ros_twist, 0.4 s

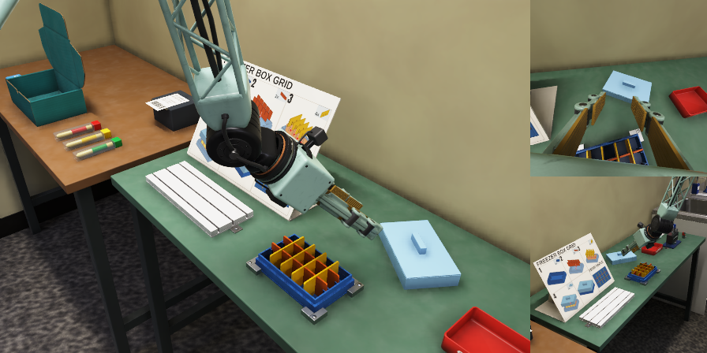R 912 206 118, 69 -24 -68, -34 -94 -1, 66. Base. Camera 295 -253 688, 54 65 -54, 77 -64 0

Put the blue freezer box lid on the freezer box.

twist: {linear: {x: 0.158, y: -0.111, z: -0.044}, angular: {x: 0.00, y: 0.01, z: -0.48}}
gripper: {position: 0.084}
cmd_vel: {linear: {x: 0.000, y: 0.000}, angular: {z: 0.000}}
